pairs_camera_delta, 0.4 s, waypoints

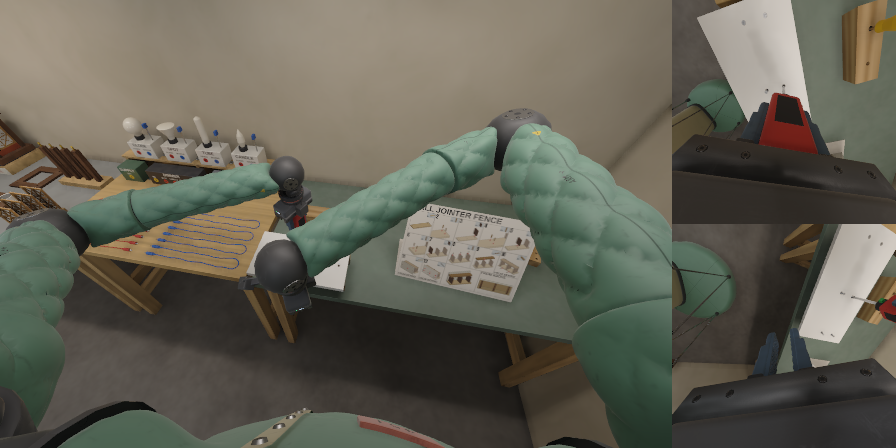R -87 166 603, 1 46 89, -33 -83 44, 18. L -123 -2 807, 1 61 79, 62 -62 47, 42. Base. Camera 870, 0 -68 -74

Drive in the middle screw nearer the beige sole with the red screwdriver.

R: position x=+0 y=+0 z=+1 rotation rx=-0.1 ry=+0.0 rz=+0.0 | L: position x=+0 y=+6 z=+9 rotation rx=+0.1 ry=+0.3 rz=+0.2 grip=-9 | base forward=+0 left=+0 turn_left=+0.0
